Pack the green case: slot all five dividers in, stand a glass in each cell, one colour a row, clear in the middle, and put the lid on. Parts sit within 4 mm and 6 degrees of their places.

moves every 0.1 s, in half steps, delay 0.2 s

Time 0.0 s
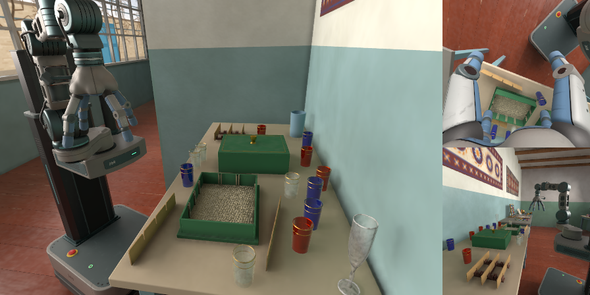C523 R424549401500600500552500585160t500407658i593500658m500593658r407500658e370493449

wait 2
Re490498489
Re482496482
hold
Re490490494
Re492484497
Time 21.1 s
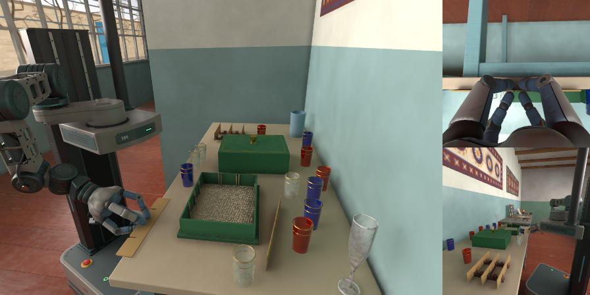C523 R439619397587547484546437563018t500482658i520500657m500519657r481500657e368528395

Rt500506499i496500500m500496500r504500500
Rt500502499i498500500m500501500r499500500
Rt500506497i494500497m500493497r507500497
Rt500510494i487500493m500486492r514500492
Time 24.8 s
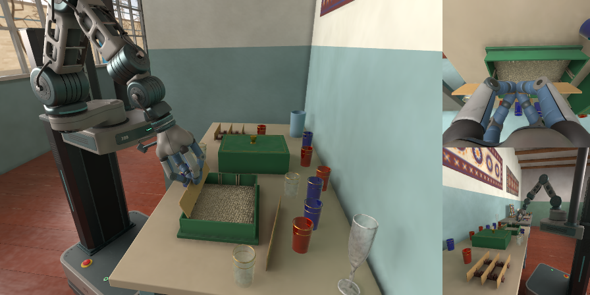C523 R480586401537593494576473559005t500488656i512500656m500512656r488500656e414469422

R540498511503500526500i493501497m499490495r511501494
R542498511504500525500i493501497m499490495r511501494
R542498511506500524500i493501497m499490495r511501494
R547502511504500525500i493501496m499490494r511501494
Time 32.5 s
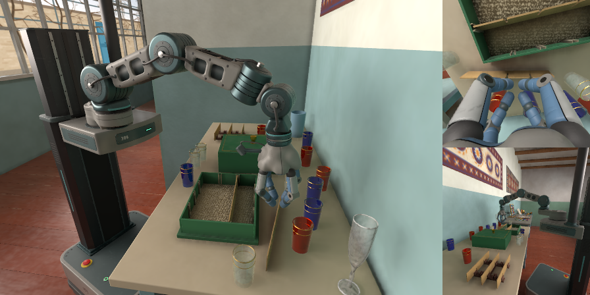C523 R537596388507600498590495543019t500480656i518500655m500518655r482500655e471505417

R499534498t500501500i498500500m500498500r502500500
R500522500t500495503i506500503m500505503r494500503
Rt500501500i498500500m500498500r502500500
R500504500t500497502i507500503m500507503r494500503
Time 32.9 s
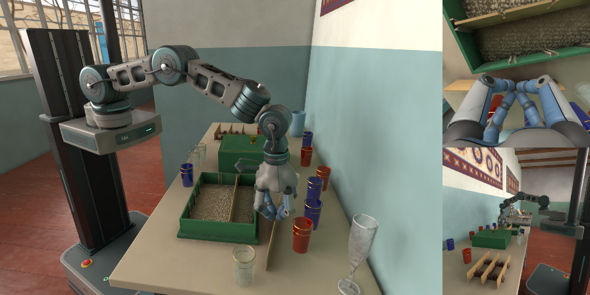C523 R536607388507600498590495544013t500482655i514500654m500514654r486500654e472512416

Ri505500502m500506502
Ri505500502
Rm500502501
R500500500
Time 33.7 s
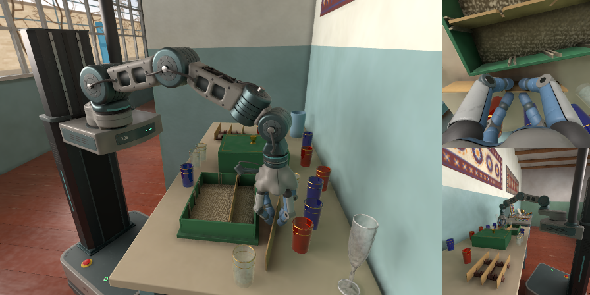C523 R536609388507600498590495544022t500479657i520500657m500520657r480500657e472512416

hold
Rt500505500i496500500m500495500r505500500
Rt500505500i496500500m500495500r505500500
Rt500505500i496500500m500495500r505500500
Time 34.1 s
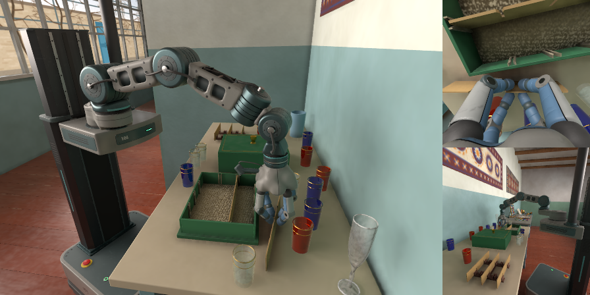C523 R536609388507600498590495544016t500483658i518500657m500517658r483500658e472512416

Rt500505500i496500500m500495500r505500500
Rt500500499i495500500m500499499r500500499
Rt500504498i496500498m500495497r505500497
Rt500509495i490500494m500488493r512500493
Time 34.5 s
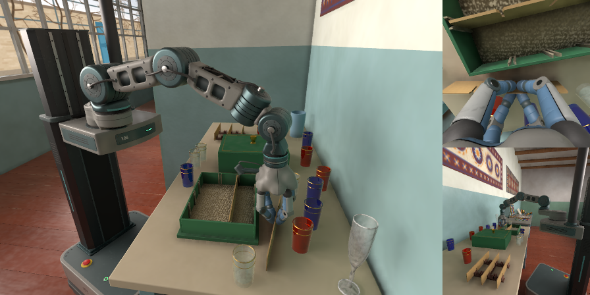C523 R536609388507600498590495544007t500487659i514500658m500513659r487500659e472512416

Rt500513494i485500491m500482490r519500490
R500488500t500513493i483500490m500481489r519500489
R500468500m500482490
R493444504
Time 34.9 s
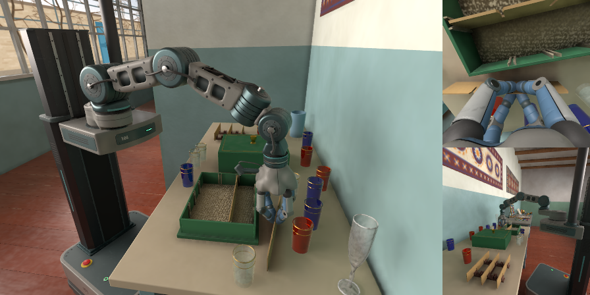C523 R536609388507600498590495544004t500489657i512500657m500512657r488500657e472512416

R483424511500498500500
R468414521
R453416532501496502500
R439428542502492504500
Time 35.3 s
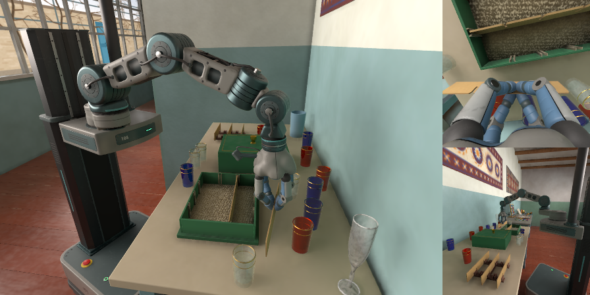C523 R534596390507600498590495544004t500489657i512500657m500511657r488500657e469504417

R429446549503490505500
R421466556504488507500
R416484559504488507500
R414498560506486506500
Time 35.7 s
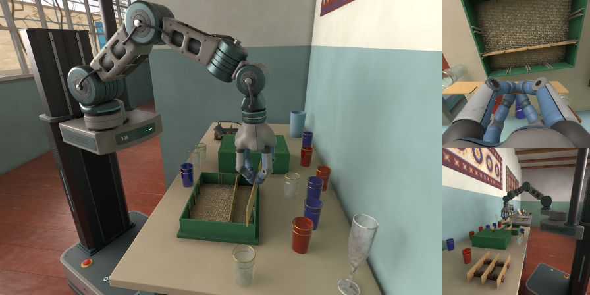C523 R521583399506600499587496549004t500489657i512500657m500511657r488500657e458487420

R414510560506486506500e444472514
R421520556503490505500
R431528548502492504500
R449532536
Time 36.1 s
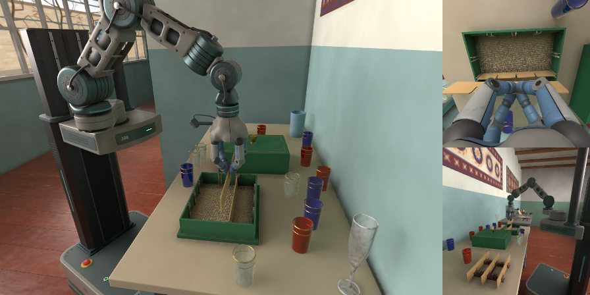C523 R503583411502600502582497557004t500489657i512500657m500511657r488500657e445478424

R470534521
R486526508501498502500
R496514505
hold
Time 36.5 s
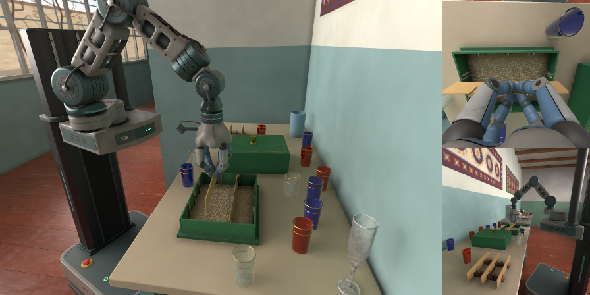C523 R494589418501600502581498559004t500489657i512500657m500511657r488500657e440476427

hold
hold
hold
R499508498500502496500
R497518499499502494500
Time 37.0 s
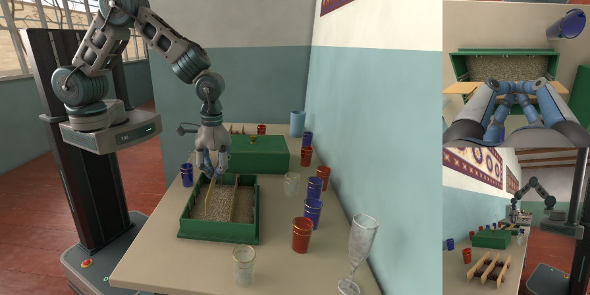C523 R493591418500600502580498560004t500489657i512500657m500511657r488500657e441477427

R497520499497502495500
R499514498
R499510498
R498508496
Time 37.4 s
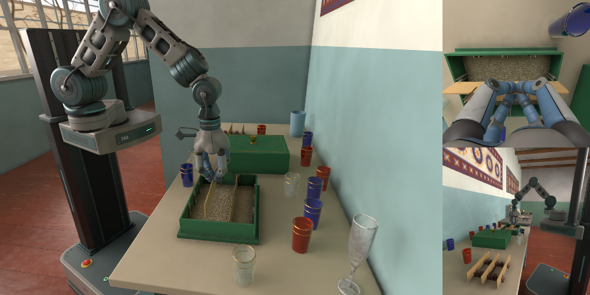C523 R493594418504600501581496559004t500489657i512500657m500511657r488500657e441477427

R501506497
R500508500i484500490m499483490r518500490
R500512500496500500500m499483490
R499516503m499483490
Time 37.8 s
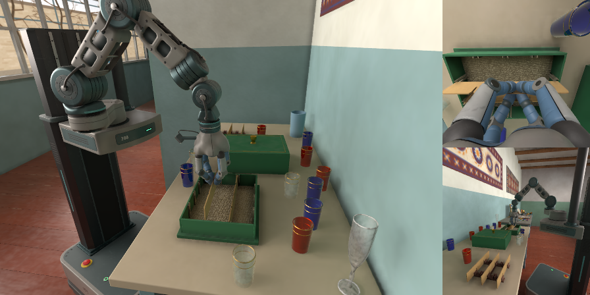C523 R493595417504600501581496559004t500489657i512500657m500512657r488500657e442478426

R499520503m499483490
R500524500m499483491
R500524500m499483491
R501522502m499483491
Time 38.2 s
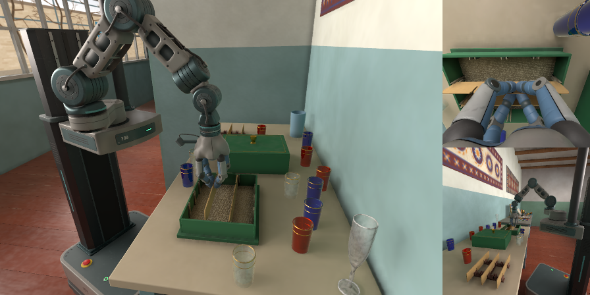C523 R493599418504600499581497559004t500489657i512500656m500512657r488500657e444479427

R500522500m499483491
R500522500m498483490
R500518500m498483490
R500512500m498483490
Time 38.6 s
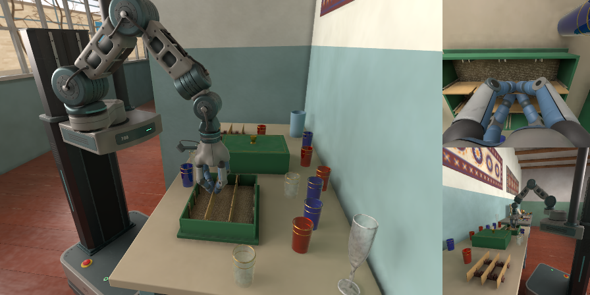C523 R493604418504600499581497559004t500489657i512500656m500511657r488500657e446482427

R500506500m498483490
Rm498483490
Rm498483490
Rm498483490
Rm498483490
Rt500506497i492500495m499491495r509500495
Rt500499500i501500500m500500501r499500500
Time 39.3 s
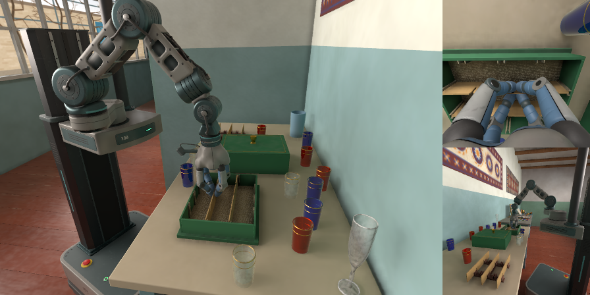C523 R493606418504600499581497559005t500488657i513500657m500512658r488500657e448484426

Rt500498500i502500500m500502500r498500500
Rt500496500i504500500m500504500r496500500
Rt500490500i510500500m500511499r490500500
Rt500488500i513500501m500512500r488500500
Rt500492500i508500501m500509500r492500500
R500500500t500498500i502500500m500503500r497500500
R500488500i499500500
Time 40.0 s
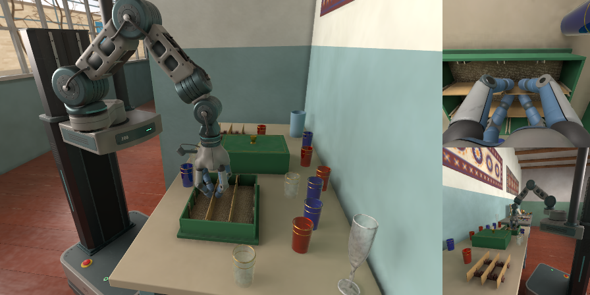C523 R493607418504600499581497559023t500479657i521500657m500521657r479500657e448484426

R500464500
R501438511
R506420528
R513416554
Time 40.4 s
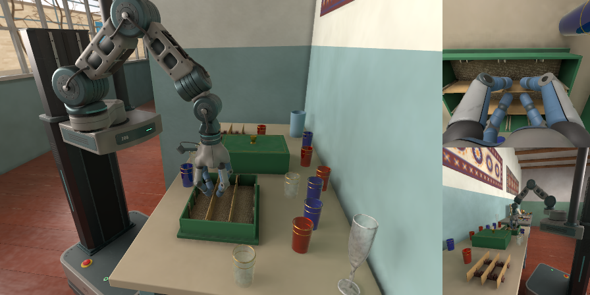C523 R493603418504600499581497559029t500476657i524500657m500524657r476500657e446482427

R520426575
R524442591499500503500
R525458602
R526472608
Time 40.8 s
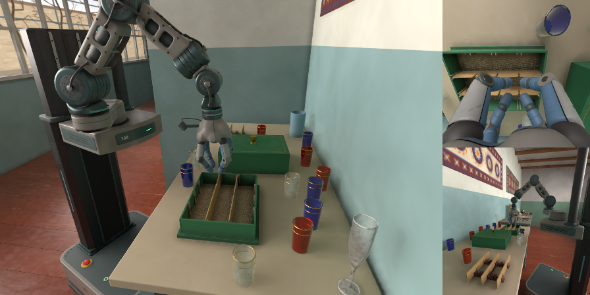C523 R495587428504600499581497559029t500477657i523500657m500524657r476500657e440473433

R527484610e518506547
R528492612e524510549
R525498611
R528500612
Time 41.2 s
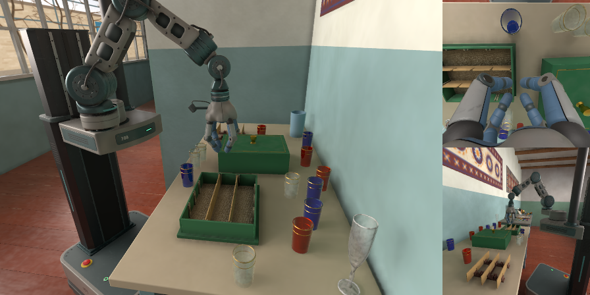C523 R501580450503600498581498559029t500477657i523500657m500524657r476500657e442471443

R528502612501500502500
R527502610
R527502610
R528502612503500501500
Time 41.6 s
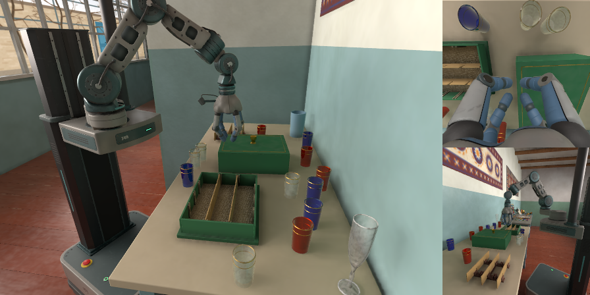C523 R507580473503600499581499559029t500477657i523500657m500524657r476500657e450473455

R527502610
R527504610
R525502611
R526504613500500500500
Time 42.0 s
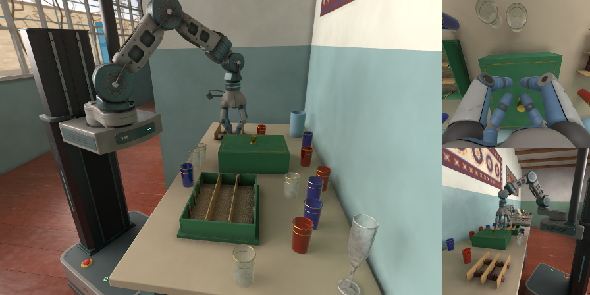C523 R512580497501600499581499559029t500477657i523500657m500524657r476500657e458477468

R527504610e533540571
R527506610e532544572
R527504610503500501500e534540572
R528506612
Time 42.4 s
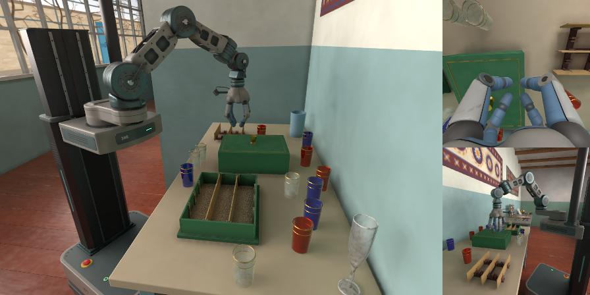C523 R518581520501600499581500559029t500477657i523500657m500524657r476500657e465484483

R527508610
R525508611
R527510610
R526512604
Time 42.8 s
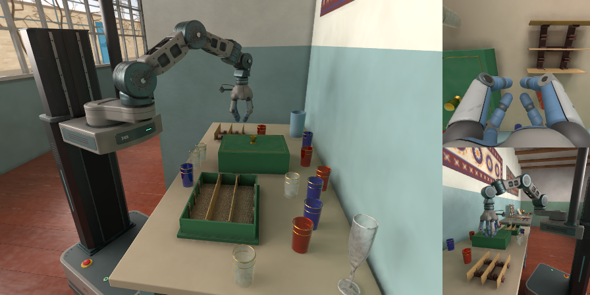C523 R524582544500600500581500559029t500477657i523500657m500524657r476500657e473493500

R524514596
R517514579
R512518557
R508516532
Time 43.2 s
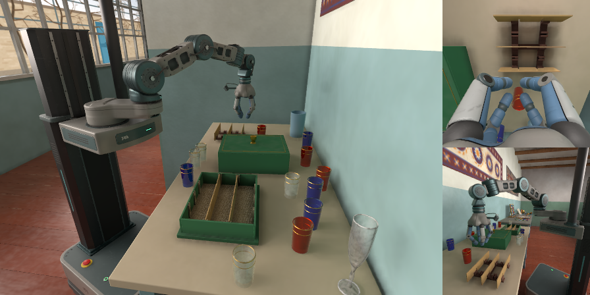C523 R529585566500600500581500558029t500477657i523500657m500524657r476500657e478504518

R505508513
hold
hold
hold
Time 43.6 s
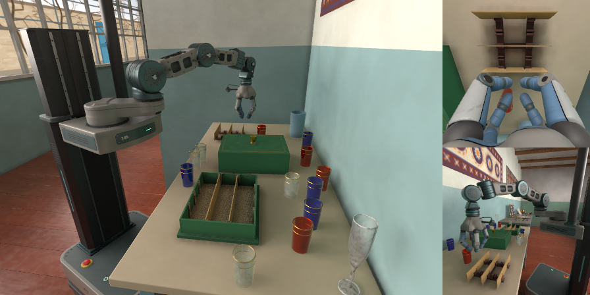C523 R531588574500600500581500559029t500477657i523500657m500524657r476500657e479510526

R490520498
R481540499
R480558497
R486564499500502500500e501530502
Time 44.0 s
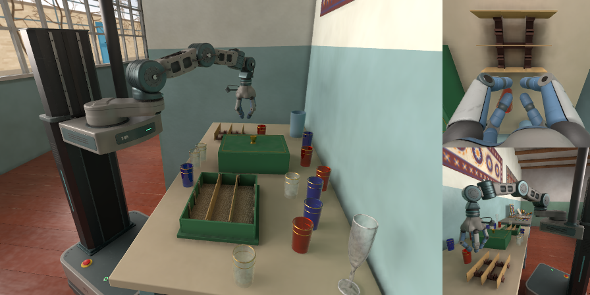C523 R531589574500600500581500558029t500477657i523500657m500524657r476500657e479510526

R492562498e504536503
R497552499
R500538500
R500528500
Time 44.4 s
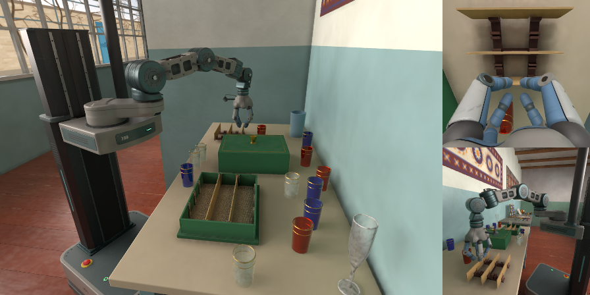C523 R528602574500600500582500558029t500477657i523500657m500524657r476500657e478515526

R500514500
hold
hold
hold
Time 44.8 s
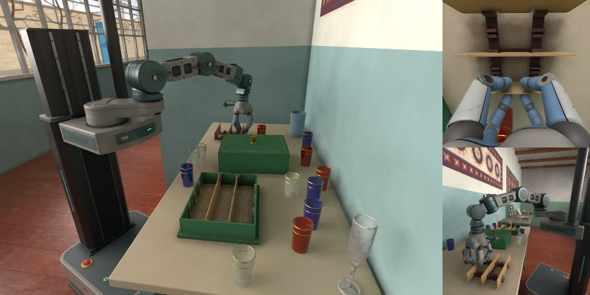C523 R528608574500600500582500558029t500477657i523500657m500524657r476500657e479518526

hold
Rt500505500i495500500m500495500r505500500
hold
Rt500505500m500495500r505500500
Rt500505500i495500500m500495500r505500500
Rt500505500i495500500m500495500r505500500
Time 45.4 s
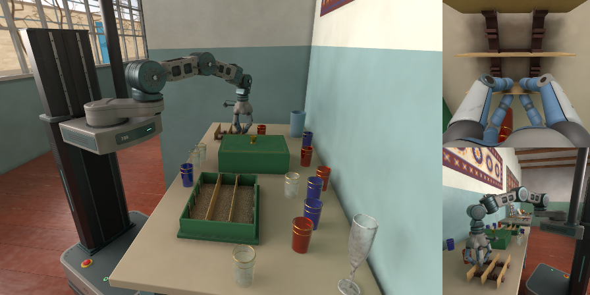C523 R528608574500600500582500558022t500480657i520500657m500521657r479500657e479518526

Rt500505500i495500500m500495500r505500500
Rt500505500i495500500m500495500r505500500
Rt500505500i495500500m500495500r505500500
R500500500t500499500i495500500m500499500r500500499
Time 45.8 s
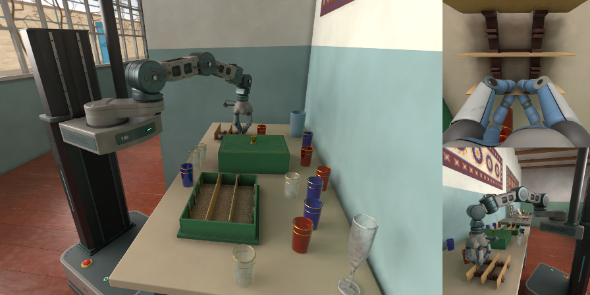C523 R528608574500600500582500558011t500486657i515500657m500515657r485500658e479518526

Rt500505497i494500496m500493496r507500496
Rt500509494i488500492m500486492r514500492
Rt500513493i483500489m500481489r519500489
R500486500m500483490r518500490
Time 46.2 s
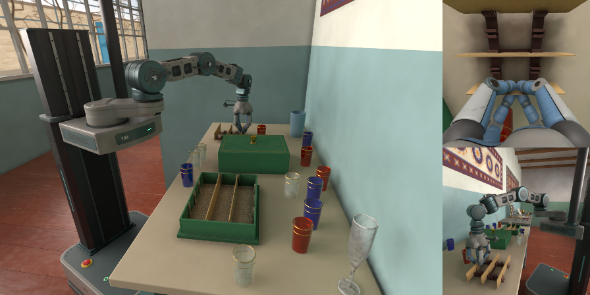C523 R527608574500600500582500558006t500488657i512500658m500513658r486500657e479518526

R500464500
R499440489500502500500
R496422471500508500500
R491418446500516500500
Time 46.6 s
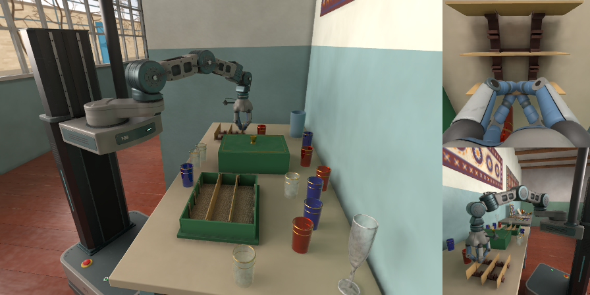C523 R528603574500600500582500558004t500489657i512500657m500512657r488500657e478516526

R486424423501524502500
R485436408499528503500
R482448398498530501500e478442417
R480458395500532500500e473444412
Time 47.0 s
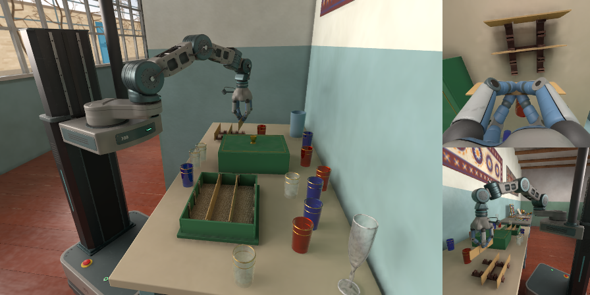C523 R526587561501600501589499547004t500489657i512500657m500512657r488500657e476502516

R481462392500532500500e473448417
R483466391498532501500
R480472391498532501500
R481476388500534500500
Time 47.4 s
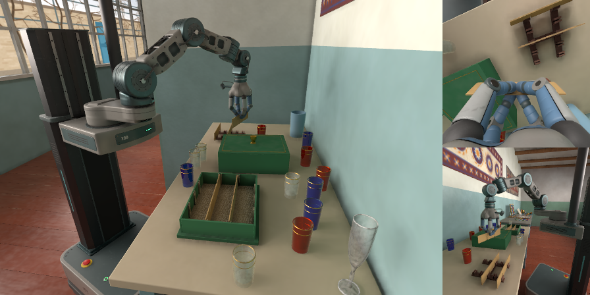C523 R522578539501600500597499525004t500489657i512500657m500512657r488500657e470489497

R481478388500534500500
R482482390501534502500
R482484390500534500500
R481486388500534500500
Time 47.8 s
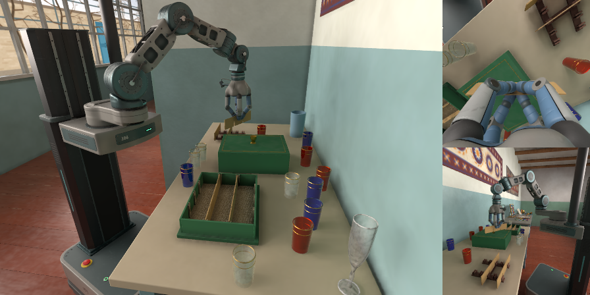C523 R518574516502600500600498501004t500489657i511500657m500512657r488500657e463480481

R479486389500534500500
R481490388500534500500
R481492388500534500500
R481494388500534500500
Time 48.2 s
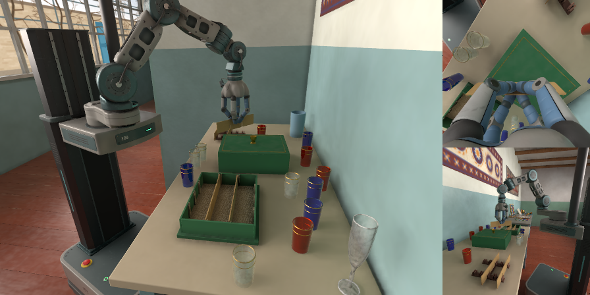C523 R513571493503600500597498476004t500489657i511500657m500512657r488500657e455473466

R481496388500534500500
R483498387500534500500
R481502388500534500500e469498446
R481510388500534500500
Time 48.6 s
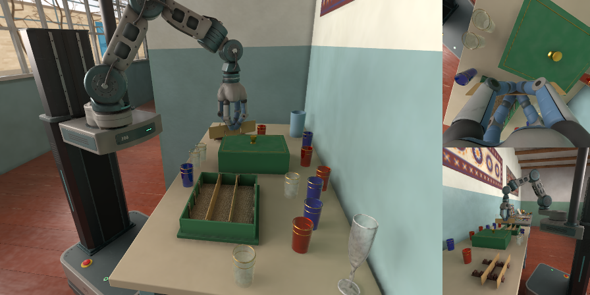C523 R510570469503600500588497453004t500489657i511500657m500512657r488500657e448470453

R479520389500532500500
R482532394500532500500
R482544399500530500500
R486556410499526498500
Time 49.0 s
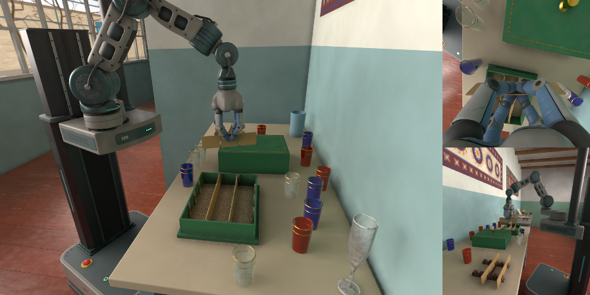C523 R505573445503600500574498433004t500489657i511500657m500512657r488500657e443469442

R489566429499522498500i484499490r516499491
R492566455500514500500
R494556476500508500500
R498536492
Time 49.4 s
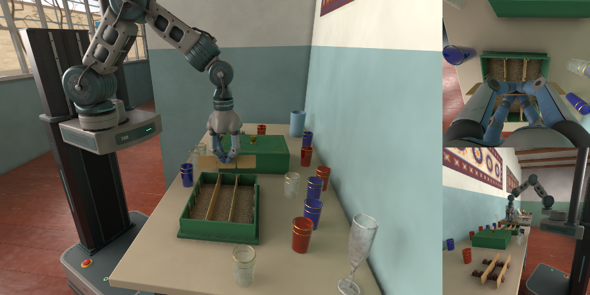C523 R503585428503600500561498421004t500489657i511500656m500512657r488500657e445473434

R499516498
hold
hold
hold
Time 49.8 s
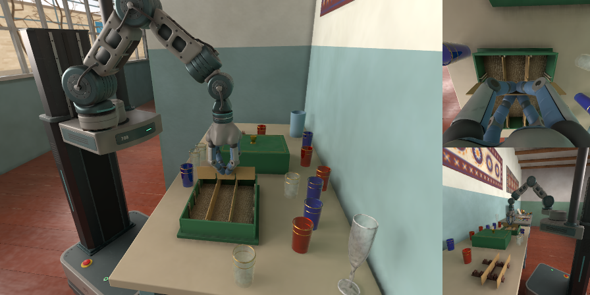C523 R502592426503600499559498420004t500489657i511500656m500512657r488500657e448477433

hold
R503510501498500501500
R503518501496500500500
R504520503
R499514503
R497508499i484499491r516499491
